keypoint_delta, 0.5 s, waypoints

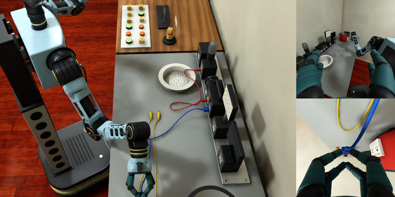R -28 1005 399, 4 64 -76, 100 -1 5, 14, tips 18 -14 130, 19 16 131, -19 5 129, -19 -5 130. L -146 742 1251, 31 22 -92, -93 -11 -34, 112, tips 19 66 131, 19 -66 131, -19 -66 131, -19 66 131. Base. Camera 1981, 0 77 64, 100 0 0

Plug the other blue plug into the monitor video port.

R500499503514498499486498497t500528483i500456467m500463468r500537467 L500500502500500500500500500 B486447530
